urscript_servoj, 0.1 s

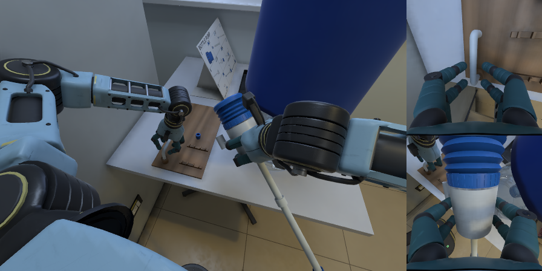R joints 102 14 -90 117 -114 71 -45, 408 116 979, 48 40 -78, 83 -49 26, 63, tips 19 -41 131, 19 39 131, -19 38 131, -19 -40 131. L joints 101 72 -123 111 -103 84 -31, 391 402 780, -12 28 -95, 30 -90 -30, 24, tips 19 20 131, 19 -20 131, -19 -20 131, -19 20 131. Torso joints 613. Base. Head 35 48. Camera 118 47 1312, 55 38 -74, 57 -82 0
servoj([1.7818, 0.2506, -1.5648, 2.0369, -1.9877, 1.2432, -0.7874]) # right
rq_move(111) # right
set_thumb([0.019, -0.041, 0.131]) # right
set_index([0.019, 0.039, 0.131]) # right
set_middle([-0.019, 0.038, 0.131]) # right
set_ring([-0.019, -0.040, 0.131]) # right
servoj([1.7713, 1.2652, -2.1483, 1.9312, -1.8007, 1.4626, -0.5426]) # left
rq_move(199) # left
set_thumb([0.019, 0.020, 0.131]) # left
set_index([0.019, -0.020, 0.131]) # left
set_middle([-0.019, -0.020, 0.131]) # left
set_ring([-0.019, 0.020, 0.131]) # left
set_torso([0.613])
set_base([0.000, 0.000, 0.0000])
set_head([0.6105, 0.8369])

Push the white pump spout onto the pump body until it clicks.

rq_move(145) # right
set_thumb([0.019, -0.004, 0.122]) # right
set_index([0.018, -0.013, 0.108]) # right
set_middle([-0.020, -0.014, 0.106]) # right
set_ring([-0.020, 0.014, 0.108]) # right
servoj([1.7416, 1.2723, -2.1200, 1.9322, -1.8133, 1.4627, -0.5433]) # left
set_thumb([0.019, 0.021, 0.131]) # left
set_ring([-0.019, 0.021, 0.131]) # left
set_base([0.000, 0.000, -0.0002])
